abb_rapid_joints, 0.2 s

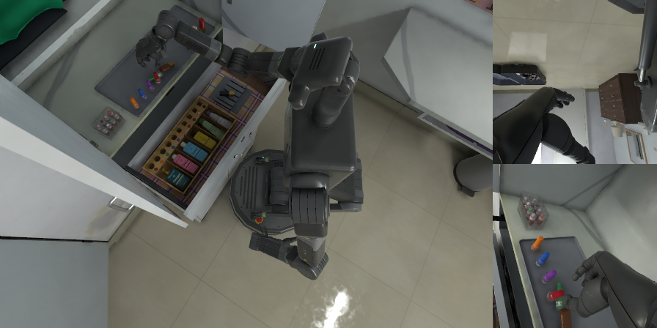R joints 49 25 -4 77 31 -84 -11, 629 -345 848, 0 -1 -100, 98 18 0, 16, tips 15 25 124, 15 69 126, 7 43 74, -10 40 66, -21 39 60. L joints -16 29 -29 70 38 -115 42, -103 311 555, -92 -21 34, 40 -45 80, 96, tips 15 12 123, 21 -106 124, 4 -106 125, -13 -107 122, -28 -104 102. Torso joints 230. Base. Camera 253 348 1815, -5 -30 -95, -100 -7 7
T_ROB_R: MoveAbsJ [49.3,24.9,-3.5,77.4,31.1,-84.5,-11.0], vmax, fine, tool0;
T_ROB_R: g_MoveTo 16.1;
T_ROB_R: Set_thumb [15.0,24.9,124.0];
T_ROB_R: Set_index [15.0,68.9,125.6];
T_ROB_R: Set_middle [6.7,43.2,74.3];
T_ROB_R: Set_ring [-10.0,40.5,65.8];
T_ROB_R: Set_little [-21.5,38.7,59.8];
T_ROB_L: MoveAbsJ [-15.5,29.3,-28.7,70.3,37.9,-115.2,41.7], vmax, fine, tool0;
T_ROB_L: g_MoveTo 96.0;
T_ROB_L: Set_thumb [15.1,12.0,123.1];
T_ROB_L: Set_index [21.1,-105.7,124.2];
T_ROB_L: Set_middle [4.0,-106.2,125.3];
T_ROB_L: Set_ring [-12.5,-106.9,121.6];
T_ROB_L: Set_little [-28.2,-104.4,102.2];
Set_torso [230.5];
Set_base [0.0,0.0,0.0];

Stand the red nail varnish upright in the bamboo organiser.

T_ROB_R: MoveAbsJ [49.2,25.0,-3.4,77.5,31.3,-84.5,-11.1], vmax, fine, tool0;
T_ROB_R: g_MoveTo 16.3;
T_ROB_R: Set_thumb [15.1,24.7,124.0];
T_ROB_R: Set_index [15.0,68.7,125.6];
T_ROB_R: Set_middle [6.6,43.3,74.5];
T_ROB_R: Set_little [-21.3,38.7,59.9];
T_ROB_L: MoveAbsJ [-15.7,29.2,-28.7,70.5,37.9,-115.3,41.9], vmax, fine, tool0;
Set_base [15.8,19.7,-2.0];
